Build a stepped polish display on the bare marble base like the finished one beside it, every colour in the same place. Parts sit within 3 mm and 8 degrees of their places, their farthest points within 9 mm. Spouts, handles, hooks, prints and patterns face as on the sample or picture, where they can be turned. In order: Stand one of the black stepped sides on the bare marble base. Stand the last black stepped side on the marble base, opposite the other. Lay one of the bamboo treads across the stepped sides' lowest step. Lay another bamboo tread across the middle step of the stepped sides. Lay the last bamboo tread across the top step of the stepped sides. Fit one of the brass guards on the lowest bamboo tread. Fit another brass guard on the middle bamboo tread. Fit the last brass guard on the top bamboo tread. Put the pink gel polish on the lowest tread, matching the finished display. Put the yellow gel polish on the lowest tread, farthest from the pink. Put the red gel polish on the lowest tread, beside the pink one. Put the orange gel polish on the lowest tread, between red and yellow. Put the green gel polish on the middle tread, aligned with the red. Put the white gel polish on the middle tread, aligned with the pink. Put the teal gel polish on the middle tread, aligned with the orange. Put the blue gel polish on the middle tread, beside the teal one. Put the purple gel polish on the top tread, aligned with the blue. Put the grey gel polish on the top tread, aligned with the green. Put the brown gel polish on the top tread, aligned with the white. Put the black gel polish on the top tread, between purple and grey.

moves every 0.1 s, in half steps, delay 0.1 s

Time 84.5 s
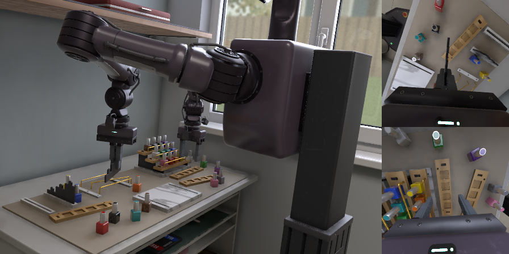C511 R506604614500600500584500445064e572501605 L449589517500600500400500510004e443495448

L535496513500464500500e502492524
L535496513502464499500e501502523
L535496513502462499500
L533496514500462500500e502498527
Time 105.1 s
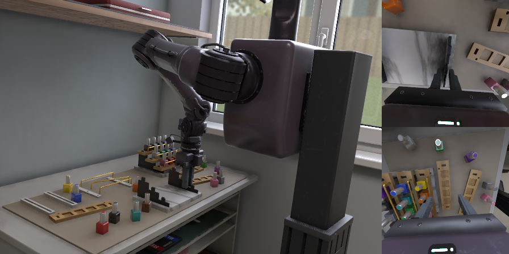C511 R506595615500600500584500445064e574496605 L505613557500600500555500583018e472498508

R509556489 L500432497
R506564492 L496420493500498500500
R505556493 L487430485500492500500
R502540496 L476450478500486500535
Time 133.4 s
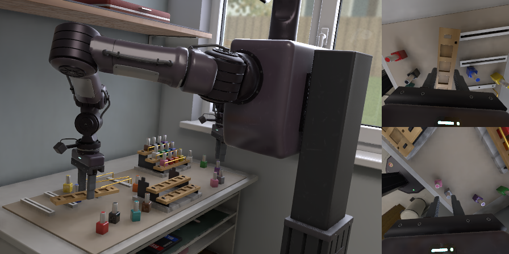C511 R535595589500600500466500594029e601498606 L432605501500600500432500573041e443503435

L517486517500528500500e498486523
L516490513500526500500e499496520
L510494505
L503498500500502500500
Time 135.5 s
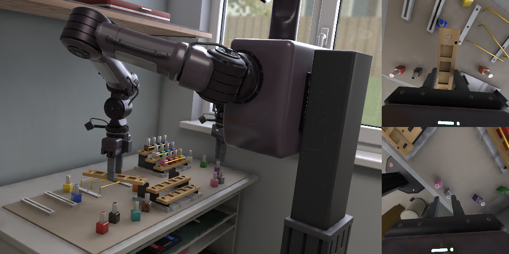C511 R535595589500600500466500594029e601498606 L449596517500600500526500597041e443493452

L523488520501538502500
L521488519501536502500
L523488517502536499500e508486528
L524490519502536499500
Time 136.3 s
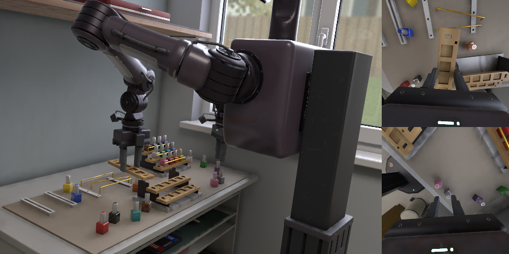C511 R535595590500600500466500594029e601498606 L459592527500600500574500568041e446488462

L523490520500538500500
L521488519500538500500
L523488517500536500500
L524488519502536499500e515484527
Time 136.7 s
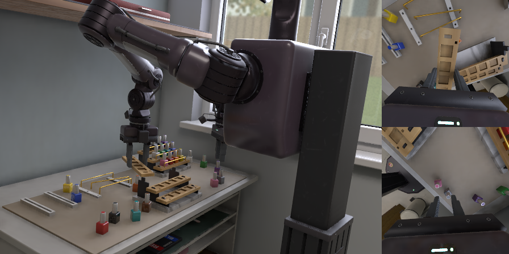C511 R535595590500600500466500594029e601498606 L464590531500600499590500544041e448486468

L521488519502536499500
L521488519500536500500
L521488519500536500500
L521490519500536500500
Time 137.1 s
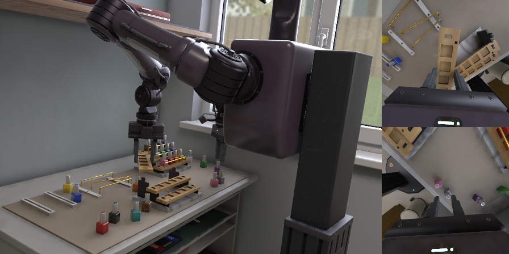C511 R535595590500600500466500594029e602498606 L469588536500600500599500517041e451482473

L524490519500536500500
L523488517502536499500
L521488519502536499500
R500498497 L521490519500536500500
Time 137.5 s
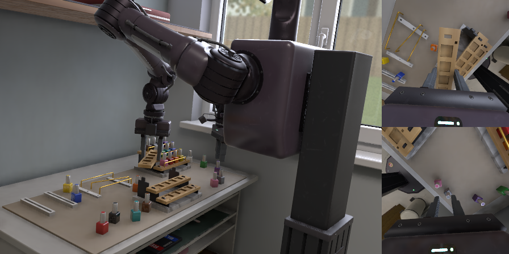C511 R535595590500600500466500594029e601498606 L474586541500600500599500489041e454480478

L521490519501536502500
L521490516501536502500
L520498514500534500500
L516508513500528500500
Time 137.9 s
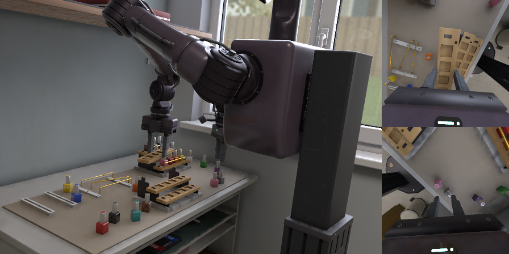C511 R535595590500600500466500594029e601498606 L478584545500600500592500461041e458478482

L511528509500520500500
L508546506502514499500
L506546500502508499500
L502536499
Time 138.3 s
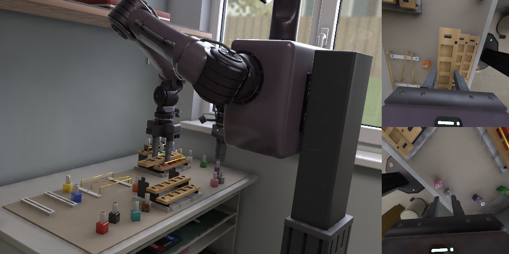C511 R535595590499600500466500594029e601498606 L481590548500600500584500446041e459481488

L500522497
L502512496e505502509
Le507498508
L500500497
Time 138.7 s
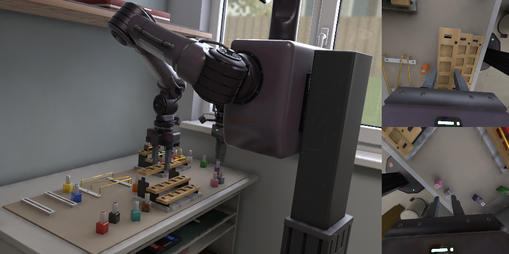C511 R535595590500600500466500594029e601498606 L481596548500600500584500445041e460483490

hold
hold
L500498497
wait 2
L499498496
hold
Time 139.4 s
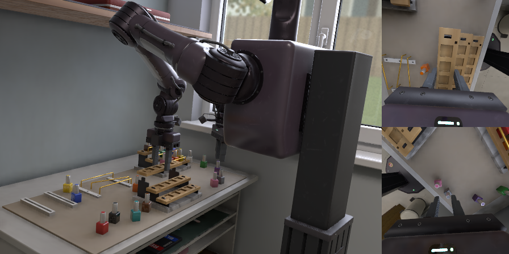C511 R535595590500600500466500594029e601498606 L481596548500600500584500445041e460483490

hold
hold
L502504496
L502510496
L502514496
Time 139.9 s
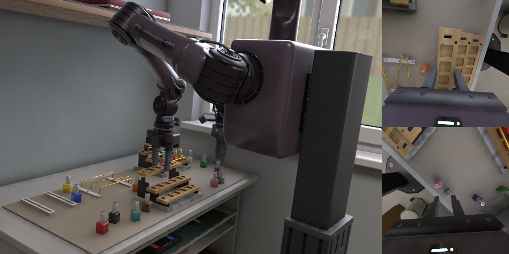C511 R535595590499600500466500594029e601498606 L481597548500600500584500445041e460483490

L500514497
L500514497
L500514497
L500512497
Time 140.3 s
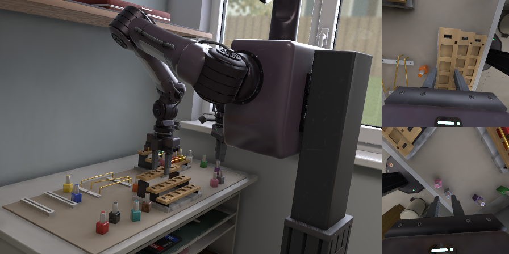C511 R535595590500600500466500594029e601498606 L481600548500600500584500445041e459486491

L500510497
hold
hold
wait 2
L500500497500500500510
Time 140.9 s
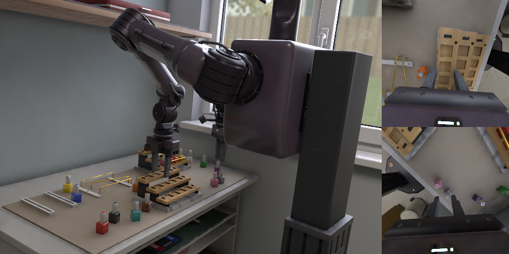C511 R535595590499600500466500594029e601498606 L481602548500600500584500445041e459487492

hold
hold
hold
hold
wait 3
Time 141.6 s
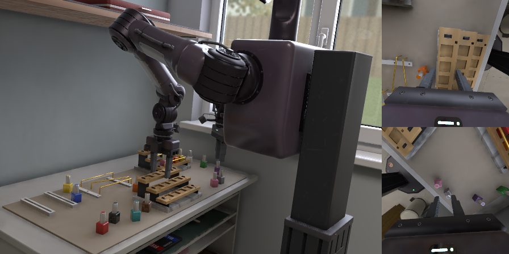C511 R535595590500600500466500594029e601498606 L481602548500600500584500445051e459487492

L502480496
L500464497
L492460499500502500500
L483464502500504500468
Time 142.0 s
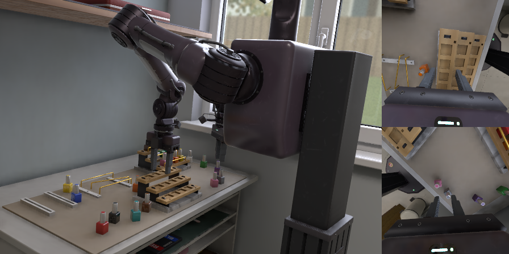C511 R535595590500600500466500594029e601498606 L481597548500600500584500445051e459485490

L463480506500506500500
L443498510500510500500
L421508512500514500500e486522496
L405512516500518500500e479538494
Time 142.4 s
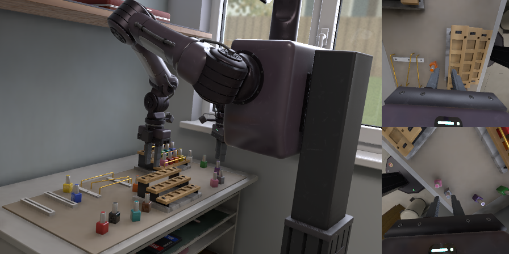C511 R535595590499600500466500594029e601498606 L471594550500600500580500440022e459482488

L398512516500518500500e479550497
L400512515501518502500e487546503
L407510514501518502500e495544512
L414512513500516500500e500548518
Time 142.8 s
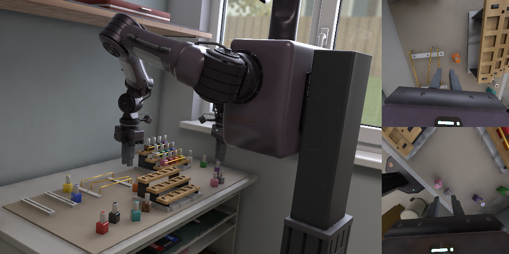C511 R535595590500600500466500594029e601498606 L449597555500600500571500429019e455491487

L433522511500512500500e505550525
L456532507501510502500
L476536502
L492532499
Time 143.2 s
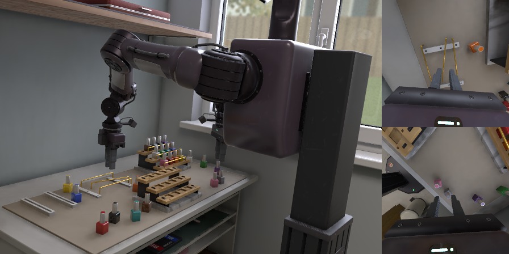C511 R535595590499600500466500594029e602498606 L436603557500600500565500424019e455500491

L499522498
L500512497
hold
hold
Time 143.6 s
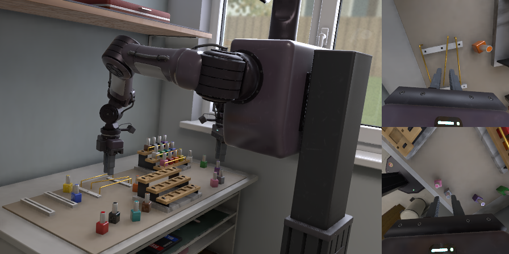C511 R535595590499600500466500594029e602498606 L435608558500600500564500423019e456504492

hold
L500512497
L499526496
L500532494e504538507
L500528497500500500481e505540509
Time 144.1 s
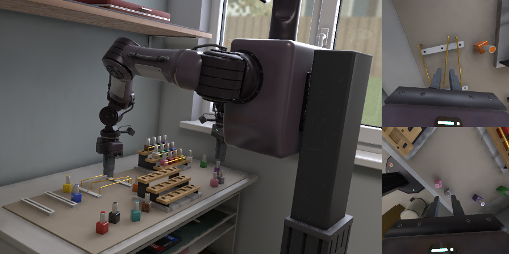C511 R535595590499600500466500594029e602498606 L435611558500600500564500424019e456506493

L499520496e508524509
L502510496
hold
L502500496
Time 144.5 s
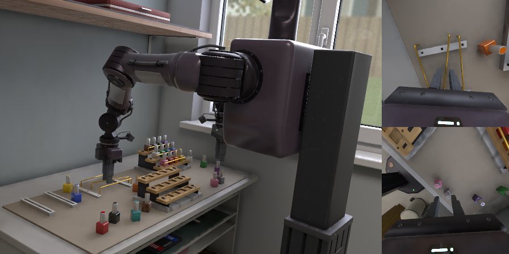C511 R535595590499600500466500594029e602498606 L435615557500600500564500424012e456511493

hold
hold
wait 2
L500482497
L500460497
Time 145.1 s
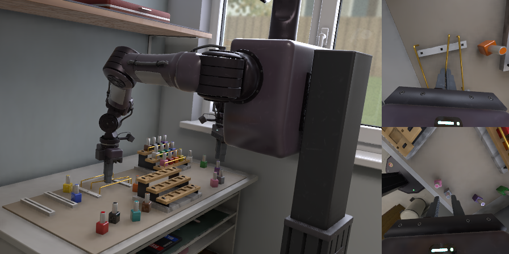C511 R535595590499600500466500594029e601498606 L435616557500600500564500424002e456511493

L502436496
L508422493
L518426490500498500500
L531442484500496500500
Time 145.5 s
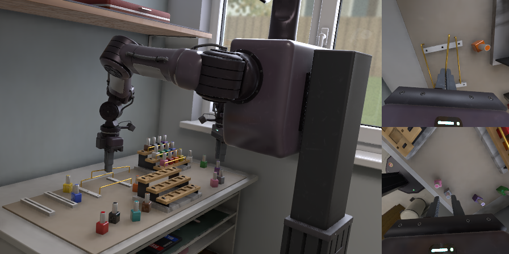C511 R535595590500600500466500594029e601498606 L435603557500600500564500423002e454503490

L553464476500494500500
L572480470499490498500
L586490465499488498500
L594492462500488500500
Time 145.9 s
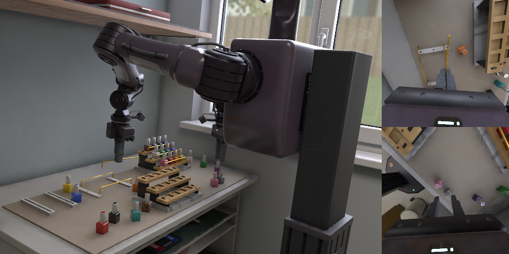C511 R535595590500600500466500594029e602498606 L446594553500600500568500427002e451496484

L597492459502490499500
L597492459500490497500
L595494460499488498500
L594494462499488498500e503496503
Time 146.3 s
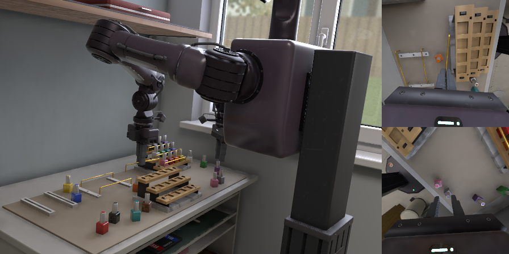C511 R535595590499600500466500594029e601498606 L467593545500600501574500433002e449496478

L596492462500488500500e510480512
L595494460500488500500e513482518
L585504464499490498500
L572516470499490498500
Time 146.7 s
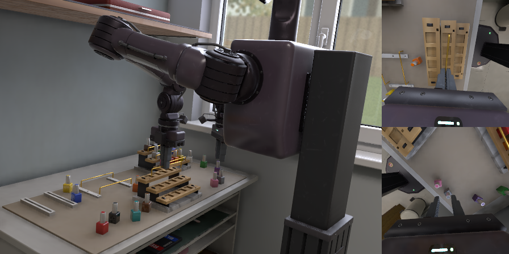C511 R535595590500600500466500594029e601498606 L488592536500600500580501440002e450493480

L553534476
L534546484500496500500
L518546490
L508536493
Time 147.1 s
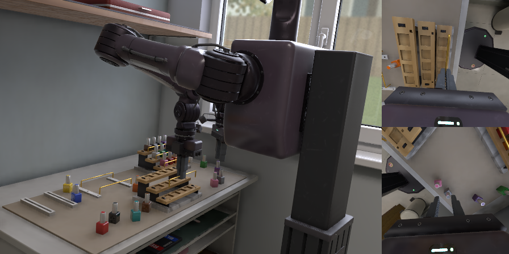C511 R535595590500600500466500594029e601498606 L500598531500600500583500444002e452498485

L503522497502500499500
L500512497
hold
hold
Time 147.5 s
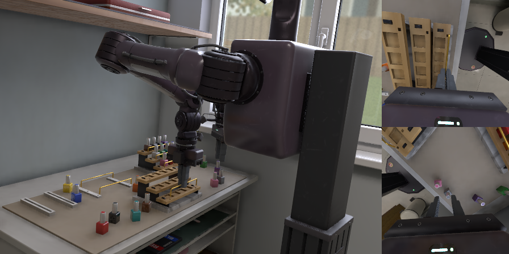C511 R535595590500600500466500594029e601498606 L501604531501600500583499445002e452502487

hold
L500504500
L500510503501500502500
L498514501
L499512498
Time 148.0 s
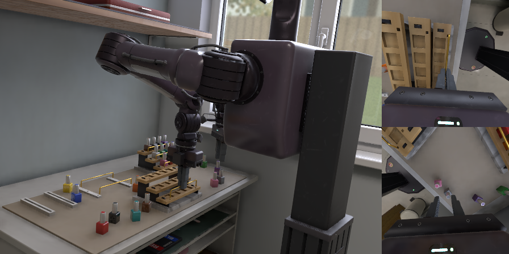C511 R535595590500600500466500594029e601498606 L501606531500600500583500445002e452503487

hold
hold
hold
L500502497
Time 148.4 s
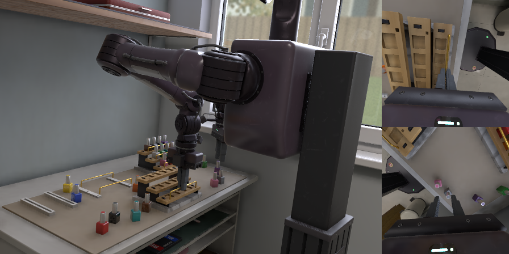C511 R535595590499600500466500594029e601498606 L501607532500600500583500445002e453503488

L499500496
L500502494
L500504494
hold
hold
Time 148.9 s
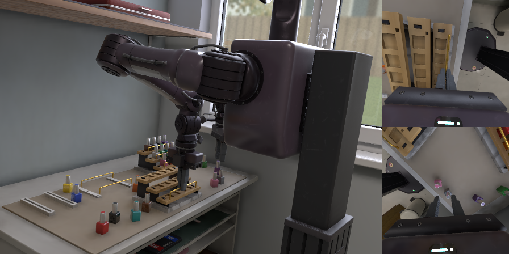C511 R535595590500600500466500594029e601498606 L501607532500600500583501445002e453503487

L500498497
L500490497
L500490497
hold
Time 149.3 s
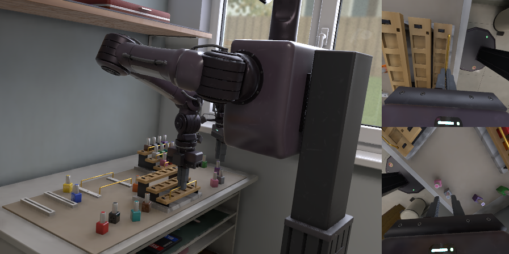C511 R535595590500600500466500594029e601498606 L501606532500600500583500445002e452503487

hold
L500498497
L500500497
L500502497
L500506497
L500508497
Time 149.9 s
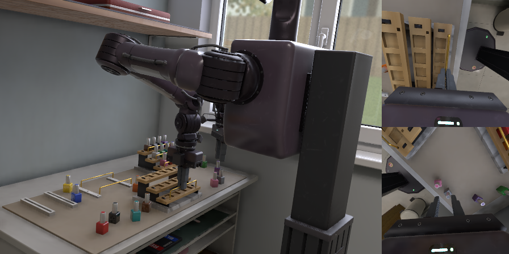C511 R535595590499600500466500594029e601498606 L501606531500600500583500445002e452503487

L500508497
hold
hold
hold
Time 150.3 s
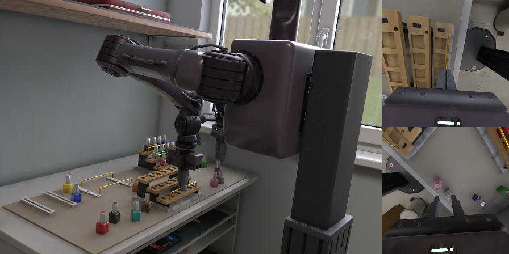C511 R535595590499600500466500594029e601498606 L501607531500600500583500445002e452504487

L500506497
L500510497
L500512497
L500512497
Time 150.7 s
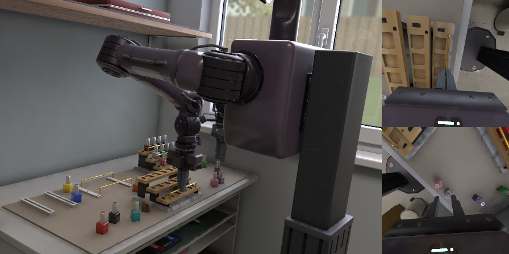C511 R535595590499600500466500594029e601498606 L501608531500600500583500445002e453504488

L500510497
hold
hold
L500504497
L500500497500498500512
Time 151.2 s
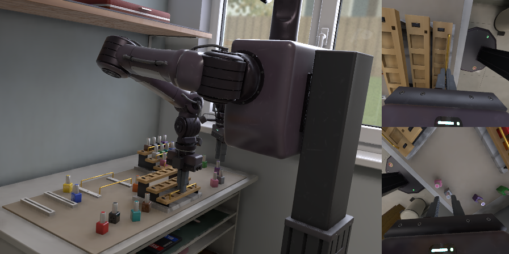C511 R535595590499600500466500594029e601498606 L501609531500600500583500445002e453505488

hold
L502500496
hold
hold
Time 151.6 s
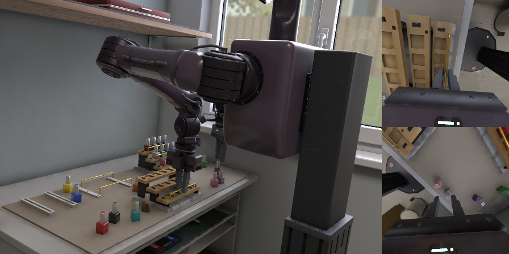C511 R535595590500600500466500594029e601498606 L501609531500600500584500445014e452505488

L500498497
hold
hold
L500482497
L500462497
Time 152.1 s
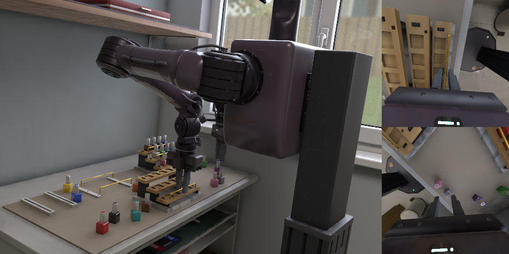C511 R535595590499600500466500594029e601498606 L501608531500600500584500445014e453505488

L497448500
L491442502e500458487
L475452505e494466481
L458470510500502500505e489482475
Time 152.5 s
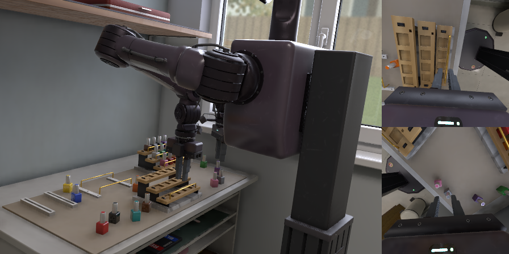C511 R535595590499600500466500594029e601498606 L499597532500600501584501445014e452498485

L435488516e489492475
L416496522e491490474
L409498526e492494478
L407496527
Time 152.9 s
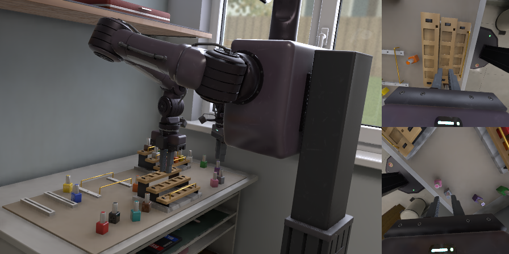C511 R535595590500600500466500594029e601498606 L484594537500600500583500445017e450495479

L404496527
L404498527
L404498527
L406500526
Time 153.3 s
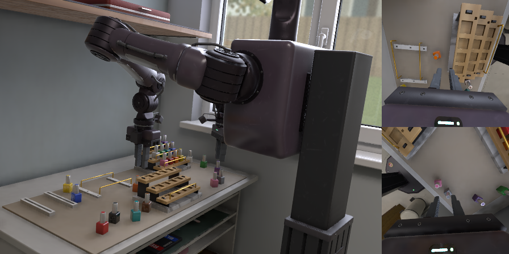C511 R535595590499600500466500594029e602498606 L462594544500600500583500445019e449494477

L416508522
L429520519
L448536513
L465548509
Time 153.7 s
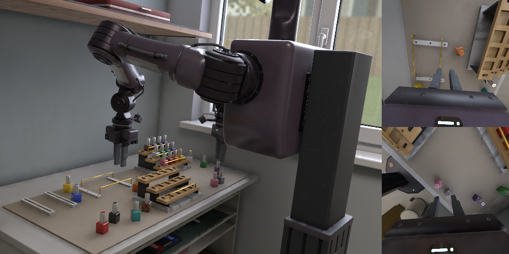C511 R535595590500600500466500594029e602498606 L445597549500600500583500445019e449496480

L484546503
L494534500
L500520497
L500510497
